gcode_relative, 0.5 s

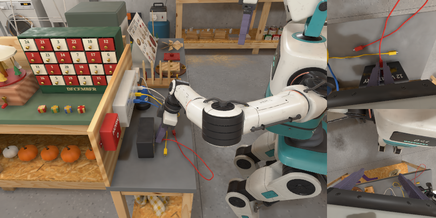R 282 -116 368, 0 0 -100, 0 100 0, 128. L 509 282 41, 29 13 -95, -39 92 0, 12. Base. Camera 224 845 696, 33 -71 -62, -92 -40 -2

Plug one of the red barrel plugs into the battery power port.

T2 G91 G1 X11.9 Y5.2 Z0.1 A0.0 B0.0 C0.0 S0.0
